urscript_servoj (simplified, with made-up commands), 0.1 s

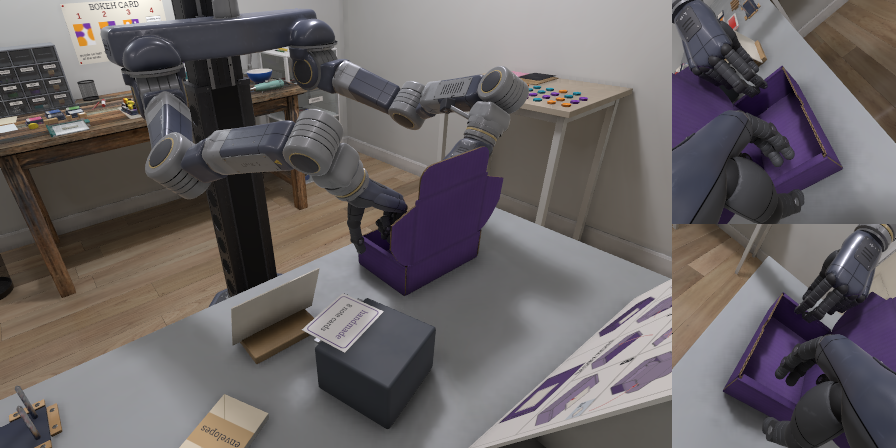R joints 10 80 -50 37 86 -88 -64, 630 -54 78, -1 1 -100, 6 100 1, 43, tips 15 18 124, 24 76 125, 7 76 125, -11 40 69, -22 40 57. L joints 16 79 -44 36 80 -96 -73, 631 135 73, 0 2 -100, -3 100 2, 33, tips 15 -22 124, 23 -70 126, 6 -70 125, -10 -41 62, -22 -40 56. Torso joints 445. Base. Camera 1104 -466 473, -71 50 -50, 60 80 -5
right: servoj([0.1736, 1.4005, -0.8801, 0.6439, 1.4976, -1.5443, -1.1164])
right: rq_move(142)
right: set_thumb([0.015, 0.018, 0.124])
right: set_index([0.024, 0.076, 0.125])
right: set_middle([0.007, 0.076, 0.125])
right: set_ring([-0.011, 0.040, 0.069])
right: set_little([-0.022, 0.040, 0.057])
left: servoj([0.2784, 1.3798, -0.7735, 0.6217, 1.4048, -1.6681, -1.2733])
left: rq_move(168)
left: set_thumb([0.015, -0.022, 0.124])
left: set_index([0.023, -0.070, 0.126])
left: set_middle([0.006, -0.070, 0.125])
left: set_ring([-0.010, -0.041, 0.062])
left: set_little([-0.022, -0.040, 0.056])
set_torso([0.445])
set_base([0.000, 0.000, 0.0000])

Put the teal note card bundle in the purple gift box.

right: servoj([0.2654, 1.3776, -0.8529, 0.8138, 1.4890, -1.5243, -0.9381])
right: rq_move(122)
right: set_thumb([0.015, 0.014, 0.124])
right: set_index([0.024, 0.079, 0.125])
right: set_middle([0.006, 0.079, 0.125])
right: set_ring([-0.010, 0.040, 0.066])
right: set_little([-0.022, 0.040, 0.059])
left: servoj([0.3564, 1.3801, -0.7747, 0.7461, 1.4486, -1.6573, -1.1243])
left: rq_move(123)
left: set_thumb([0.015, -0.014, 0.125])
left: set_index([0.023, -0.079, 0.126])
left: set_middle([0.007, -0.079, 0.126])
left: set_ring([-0.010, -0.040, 0.065])
left: set_little([-0.022, -0.040, 0.058])
set_base([0.000, 0.000, -0.0002])
